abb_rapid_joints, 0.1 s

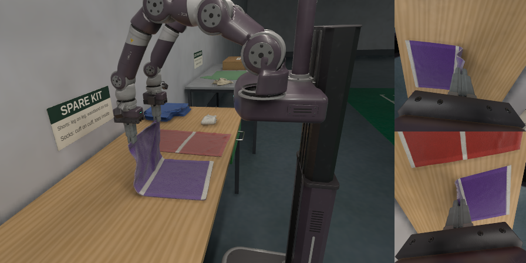R joints -10 52 14 81 0 32 -80, 519 -107 1030, 1 0 -100, -100 0 -1, 4. L joints -7 53 12 83 0 32 -84, 521 132 1033, 1 -1 -100, 100 0 1, 3. Torso joints 912. Base. Camera 67 896 1401, 24 -89 -38, -97 -24 -5
T_ROB_R: MoveAbsJ [-10.2,52.4,14.1,80.6,0.0,32.1,-79.7], vmax, fine, tool0;
T_ROB_R: g_MoveTo 4.2;
T_ROB_L: MoveAbsJ [-7.0,52.7,12.2,82.7,0.5,31.6,-83.6], vmax, fine, tool0;
T_ROB_L: g_MoveTo 2.8;
Set_torso [912.1];
Set_base [0.0,0.0,0.0];

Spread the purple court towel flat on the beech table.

T_ROB_R: MoveAbsJ [-10.2,49.9,13.9,81.3,0.0,34.4,-79.8], vmax, fine, tool0;
T_ROB_R: g_MoveTo 2.3;
T_ROB_L: MoveAbsJ [-7.0,50.3,11.9,83.4,0.5,33.9,-83.6], vmax, fine, tool0;
T_ROB_L: g_MoveTo 2.3;
Set_torso [893.7];
Set_base [-0.1,0.0,0.0];
